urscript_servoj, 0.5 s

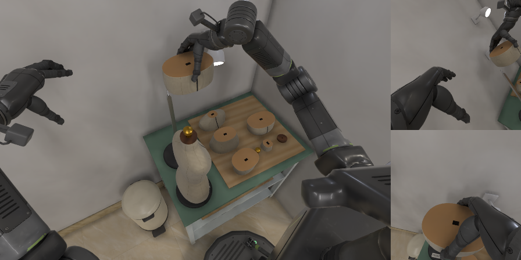R joints 100 37 -49 88 61 -98 73, 579 -197 1251, 24 41 -88, 90 -43 5, 96, tips 16 -22 118, 21 110 122, 3 111 123, -13 112 119, -32 121 89. L joints 99 22 -30 51 87 -77 -28, 644 143 1316, 33 -47 -82, -47 67 -57, 96, tips 15 12 123, 21 -106 124, 4 -106 125, -13 -107 122, -28 -104 102. Torso joints 272. Base. Camera 164 170 1640, 44 -41 -80, -72 -70 -3
servoj([1.7496, 0.6484, -0.8605, 1.5435, 1.0617, -1.7119, 1.2782]) # right
rq_move(0) # right
set_thumb([0.016, -0.022, 0.118]) # right
set_index([0.021, 0.110, 0.122]) # right
set_middle([0.003, 0.111, 0.123]) # right
set_ring([-0.013, 0.112, 0.119]) # right
set_little([-0.032, 0.121, 0.089]) # right
servoj([1.7331, 0.3916, -0.5210, 0.8963, 1.5191, -1.3485, -0.4969]) # left
rq_move(0) # left
set_thumb([0.015, 0.012, 0.123]) # left
set_index([0.021, -0.106, 0.124]) # left
set_middle([0.004, -0.106, 0.125]) # left
set_ring([-0.013, -0.107, 0.122]) # left
set_little([-0.028, -0.104, 0.102]) # left
set_torso([0.272])
set_base([0.000, 0.000, 0.0000])

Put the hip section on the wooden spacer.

servoj([1.7751, 0.4618, -0.9365, 1.3484, 0.9664, -1.6222, 1.2895]) # right
set_thumb([0.015, -0.005, 0.123]) # right
set_index([0.020, 0.097, 0.126]) # right
set_middle([0.005, 0.101, 0.125]) # right
set_ring([-0.012, 0.109, 0.119]) # right
servoj([1.7444, 0.3905, -0.5210, 0.8932, 1.5189, -1.3526, -0.4932]) # left
set_torso([0.269])
set_base([0.000, 0.000, -0.0003])
